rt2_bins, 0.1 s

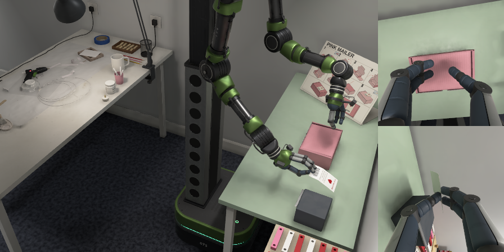R 484 -298 931, 100 -1 -9, 9 0 100, 0, tips 0 -6 145, 12 7 147, -12 7 147. L 513 -3 977, 23 -1 -97, -22 -97 -5, 29, tips 0 24 146, 12 -22 147, -12 -22 147. Base. Camera 598 -1575 2052, -37 71 -60, 89 46 0

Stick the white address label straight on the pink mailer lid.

0 129 143 127 128 128 130 255 128 128 128 128 128 128 128 128 128 128 128 128 128 128 128 196 128 128 128 128 128 128 128 128 128 128 128 128
